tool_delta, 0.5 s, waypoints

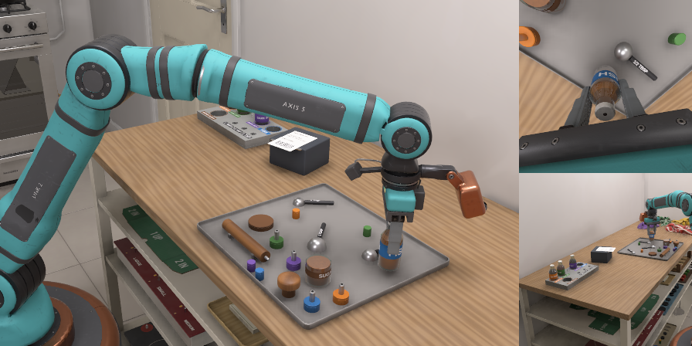R 253 608 953, 0 100 0, 12 0 99, 41. Base. Camera 680, 0 44 90, 100 0 0

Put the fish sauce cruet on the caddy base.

R549610445500500500489 B500500500
